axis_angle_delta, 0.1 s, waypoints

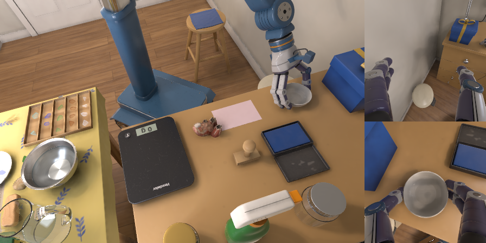R 758 -221 24, 53 -23 -82, -40 -92 0, 78, tips 0 -48 146, 12 47 147, -12 48 147. L 630 230 188, 82 -20 -53, -31 -94 -11, 126, tips 0 75 145, 12 -74 147, -12 -74 147. Camera 731 -732 556, -35 44 -82, 87 49 -11

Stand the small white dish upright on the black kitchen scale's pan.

right position: 0.0 0.0 0.0; rotation: 0.69 -0.07 0.72 0.3; gripper: 6.1; thumb: 0.0 1.0 0.0; index: 0.0 -0.8 0.0; middle: 0.0 -1.1 0.0
left position: 0.1 0.1 0.0; rotation: -0.07 -0.83 0.55 0.1
